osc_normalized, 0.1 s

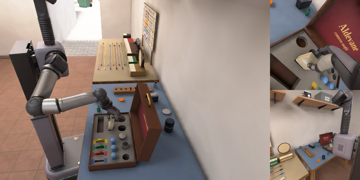R 320 -421 99, -21 6 -98, 95 -23 -22, 19, tips 13 24 104, 20 55 105, 6 56 105, -8 36 47. Base. Camera 153 -1141 803, 32 77 -56, 93 -36 4

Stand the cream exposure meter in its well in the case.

[0.010, -0.018, -0.002, 0.000, 0.000, 0.000, 0.91, 0.006, -0.002, -0.003, -0.003, -0.008, -0.007, 0.000, 0.000, 0.000, -0.006, 0.006, -0.006, 0.000, 0.000, 0.000]
